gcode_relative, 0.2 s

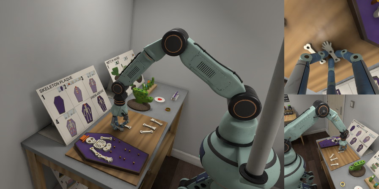R 527 24 24, 0 0 -100, 95 33 0, 19, tips 0 -18 146, 16 10 146, -13 6 146. Base. Camera 152 803 695, 28 -84 -47, -92 -37 11

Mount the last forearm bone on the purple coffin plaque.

G91 G1 X-0.4 Y0.5 Z-1.1 A0.2 B0.4 C1.0 S26.7
M100 (thumb) 0.0 -1.3 0.1
M100 (index) 1.2 0.3 0.2
M100 (middle) -2.4 1.8 -0.4
